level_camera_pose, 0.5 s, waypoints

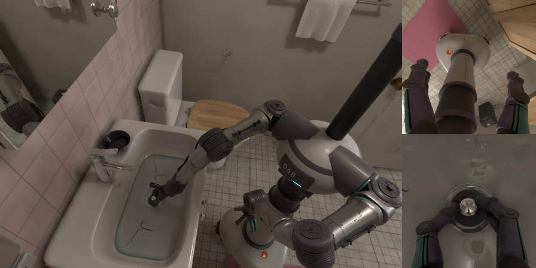R -138 885 406, -59 81 1, 2 0 100, 17, tips 0 -16 96, 8 13 97, -8 11 97. L 213 856 316, 0 100 0, -60 0 80, 83, tips 0 50 96, 8 -49 97, -8 -49 97. Camera 1610, 4 76 65, 100 -6 0
R465721352441581501502500600017t500500500i500500500m500500500 L553714329500600500440500580083t500500500i500500500m500500500

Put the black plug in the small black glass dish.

R466721352441581501502500600000t500525488i500482492m500484492
